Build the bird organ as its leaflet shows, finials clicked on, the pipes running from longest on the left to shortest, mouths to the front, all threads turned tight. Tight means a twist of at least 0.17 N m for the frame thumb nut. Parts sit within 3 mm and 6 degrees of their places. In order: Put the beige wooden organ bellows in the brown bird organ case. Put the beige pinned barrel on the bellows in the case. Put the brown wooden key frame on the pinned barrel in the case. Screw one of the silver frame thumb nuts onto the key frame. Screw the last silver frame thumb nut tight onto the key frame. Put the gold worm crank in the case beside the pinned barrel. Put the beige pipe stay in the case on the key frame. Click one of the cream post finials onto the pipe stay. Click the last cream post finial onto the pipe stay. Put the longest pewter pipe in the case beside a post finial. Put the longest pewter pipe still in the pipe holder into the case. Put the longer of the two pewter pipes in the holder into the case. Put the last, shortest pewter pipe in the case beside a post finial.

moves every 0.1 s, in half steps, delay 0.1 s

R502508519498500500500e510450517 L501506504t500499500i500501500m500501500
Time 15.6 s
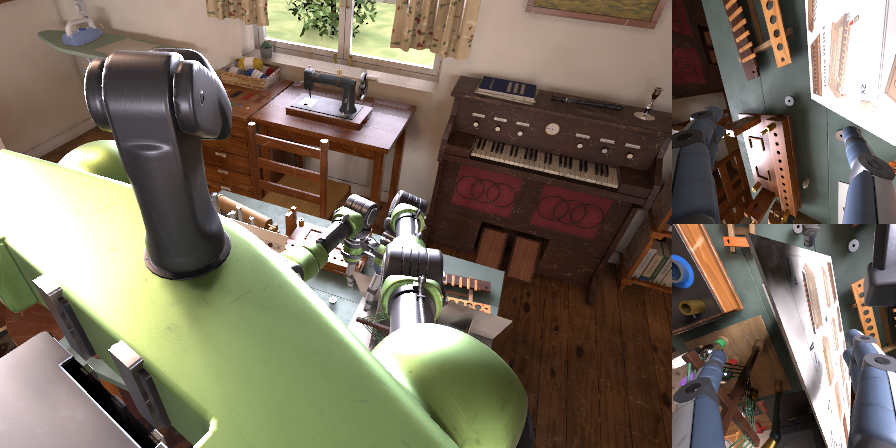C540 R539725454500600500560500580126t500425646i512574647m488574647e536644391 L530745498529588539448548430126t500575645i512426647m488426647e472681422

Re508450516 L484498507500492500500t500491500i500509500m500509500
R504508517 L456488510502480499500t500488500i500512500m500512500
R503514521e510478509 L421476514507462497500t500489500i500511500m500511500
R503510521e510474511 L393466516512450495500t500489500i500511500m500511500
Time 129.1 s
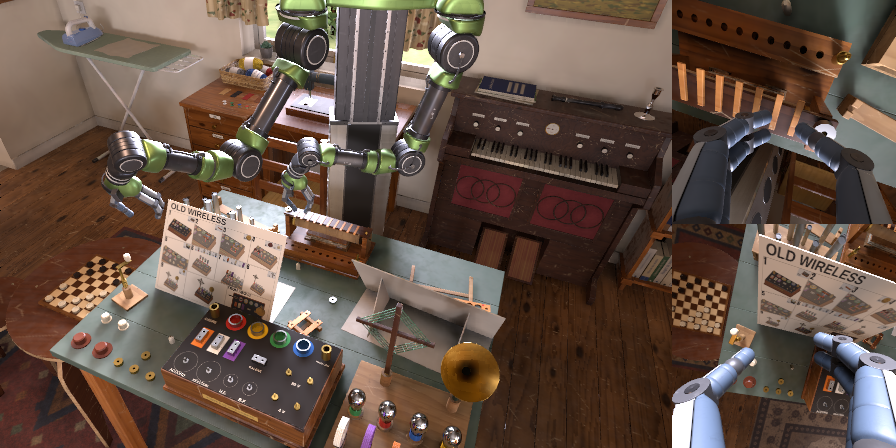C540 R376697494515596525599486494065t500458645i512540646m488541647e436682536 L477750570517599496404517520026t500521645i512478647m488478647e568705586

L463502481t500502500
L461502499
L462500514t500501500
L473502528
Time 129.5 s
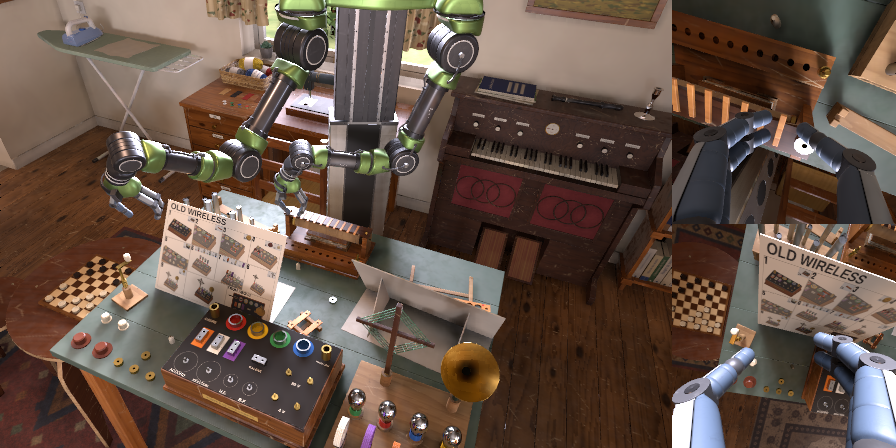C540 R376697494515596525599486494065t500458645i512540646m488541647e436682536 L471750568517598496404517520027t500523645i512478647m488478647e563704584

L483502537
L502504542
L517504541
L534504531
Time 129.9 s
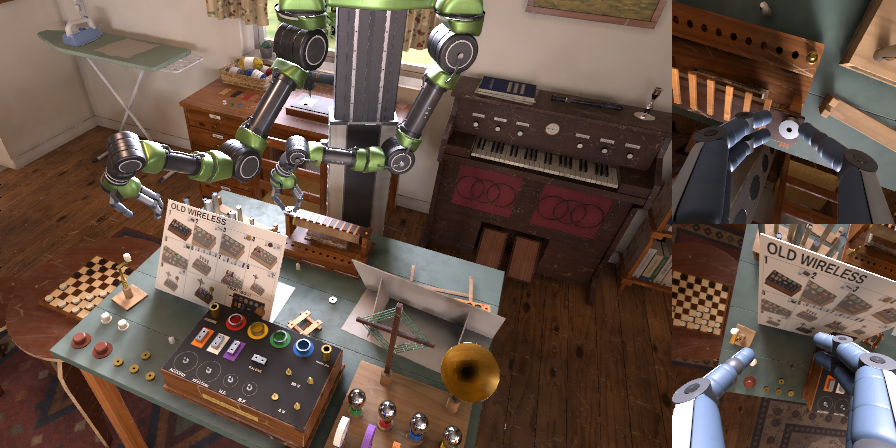C540 R376697494515596525599486494065t500458645i512540646m488541647e436682536 L468750573517599496404517520030t500525646i512478647m488478647e560703585

L541504518t500497500
L546504498
L543504483t500495500
L533504467t500494499
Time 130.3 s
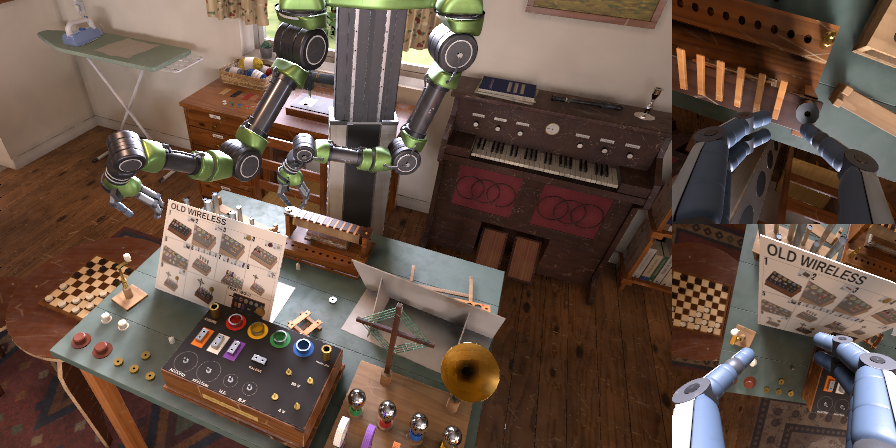C540 R376697494515596525599486494065t500458645i512540646m488541647e436682536 L474750577516599496404517521031t500526646i512478647m488478647e565705587

L518504457
L501504453
L485504457t500501500
L471502466t500502500
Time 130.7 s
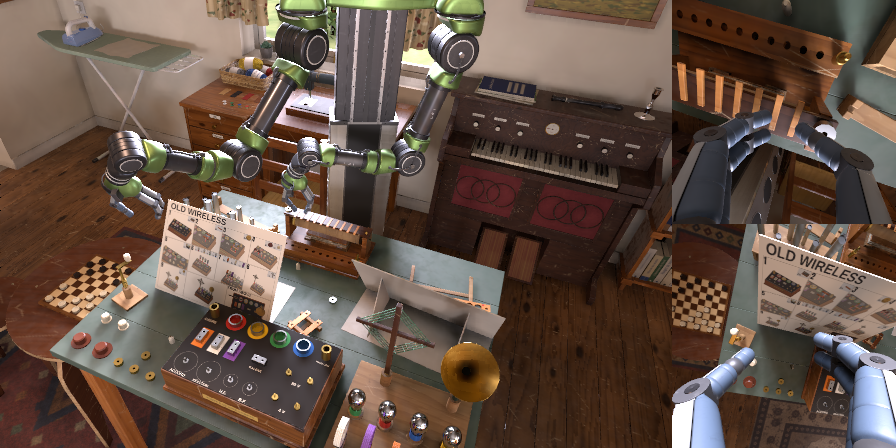C540 R376697494515596525599486494065t500458645i512540646m488541647e436682536 L477750570517599496404517520026t500521645i512478647m488478647e568705586

L461500474
L456502494
L458502513500500502500
L472506532502500511500
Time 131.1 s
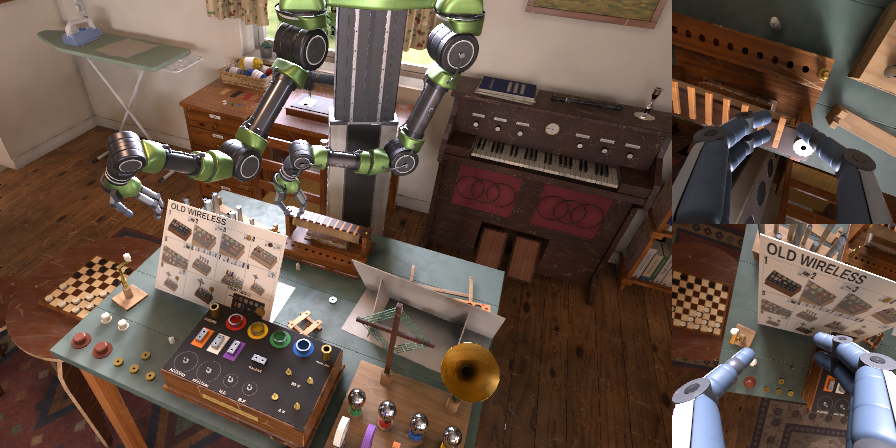C540 R376697494515596525599486494065t500458645i512540646m488541647e436682536 L470750567517598496404517520028t500523645i512478647m488478647e562703584

L486508540504500519500
L495512532505500522500
L494512517505500522500
hold
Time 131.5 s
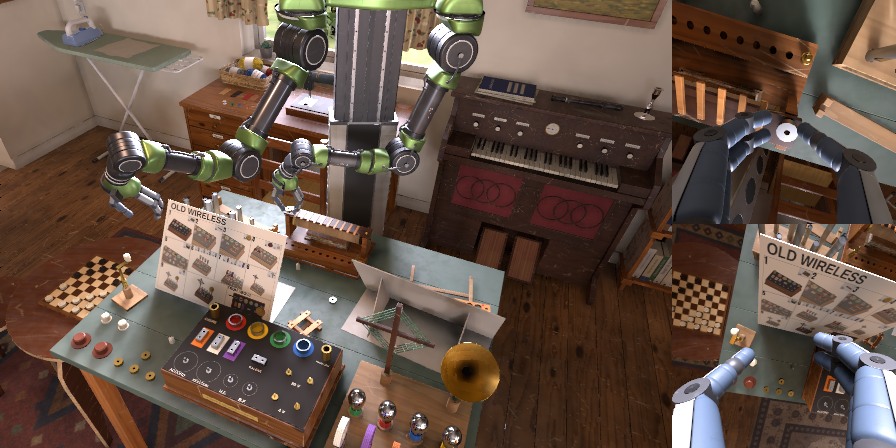C540 R376697494515596525599486494065t500458645i512540646m488541647e436682536 L467751573507600498402508520028t500523645i512478647m488478647e564704585

L496506499502500509500
hold
hold
hold
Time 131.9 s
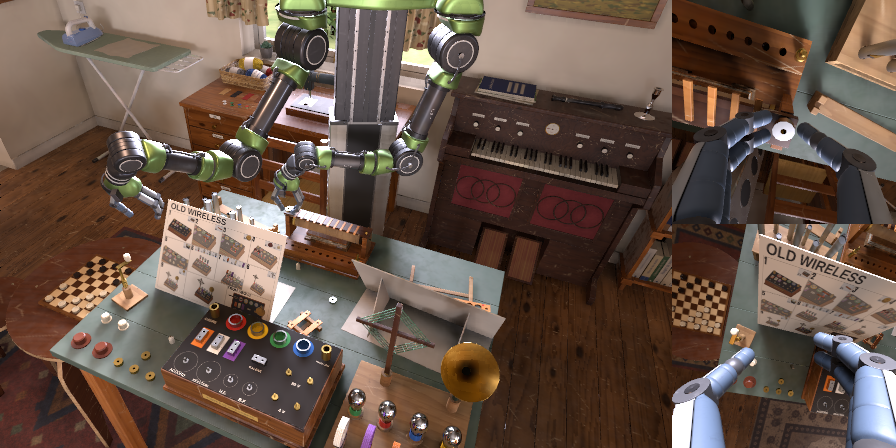C540 R376697494515596525599486494065t500458645i512540646m488541647e436682536 L466752573502600499402502520028t500523645i512478647m488478647e567705586

hold
Lt500496500i500504500m500505500
Lt500490500i500505500
Lt500495500i500505500m500505500
Lt500501500i500505500m500505500
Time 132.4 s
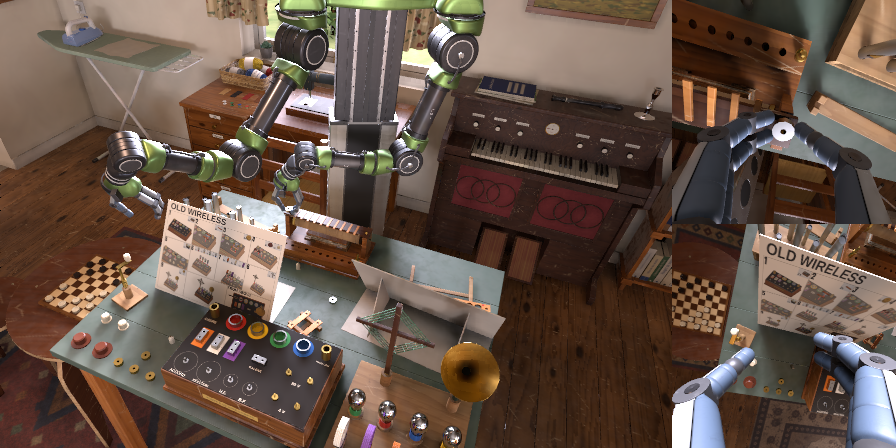C540 R376697494515596525599486494065t500458645i512540646m488541647e436682536 L466752573502600499402502520020t500519646i512482647m488482647e567705586

Lt500501499i500505500m500501500
Lt500490497i500505498m500506498
Lt500475489i500514493m500516493
Lt500466481i500522489m500525488
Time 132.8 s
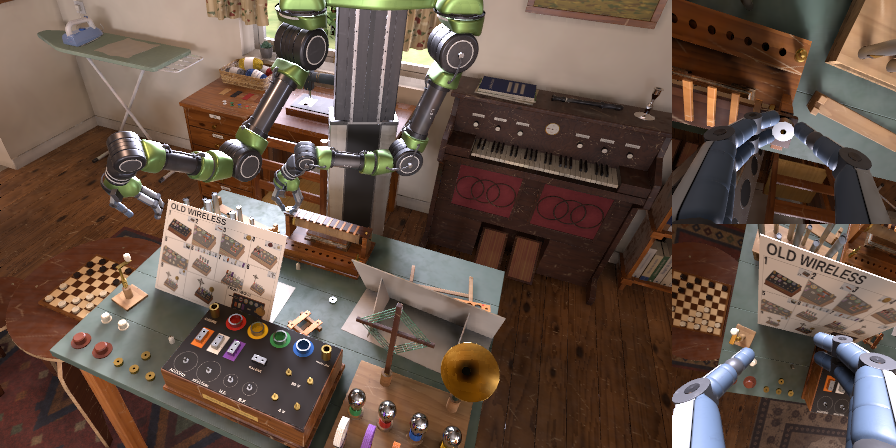C540 R376697494515596525599486494065t500458645i512540646m488541647e436682536 L466752573502600499402502520016t500518645i512487646m488484647e567705586

Lt500463477i500523488m500530485
L502502500500510500500t500463476i500523488m500531483
L501502504500520500500t500465477i500520489m500532482
L503502505500538500500i500517491m500533482
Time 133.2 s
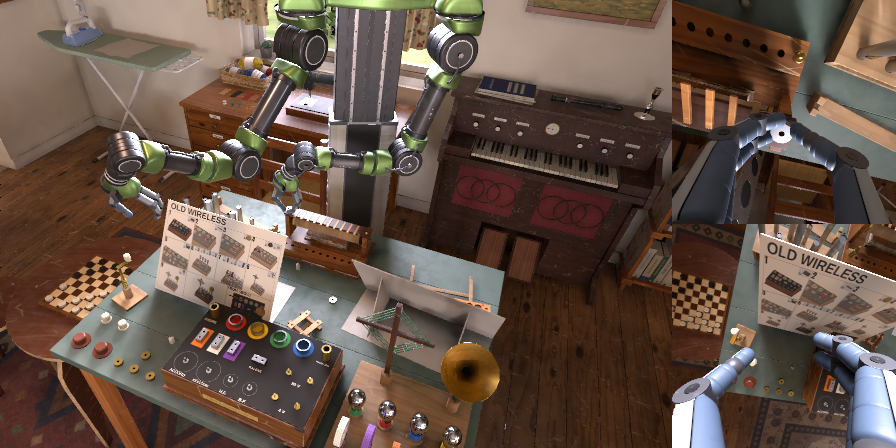C540 R376697494515596525599486494065t500458645i512540646m488541647e436682536 L466752573502600499403502523009t500514644i512494643m488483647e566705586

L503500505500550500500t500466478m500534482
L503500505502548500500
L503500503502538500500
L503500503502522500500
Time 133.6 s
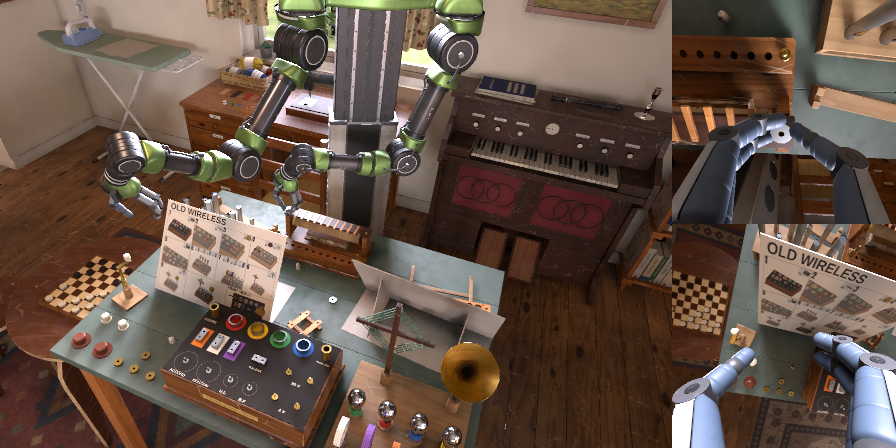C540 R376697494515596525599486494065t500458645i512540646m488541647e436682536 L466752573502600498411503546009t500514643i512493643m488483647e564704584

hold
hold
hold
Lm500534481
hold
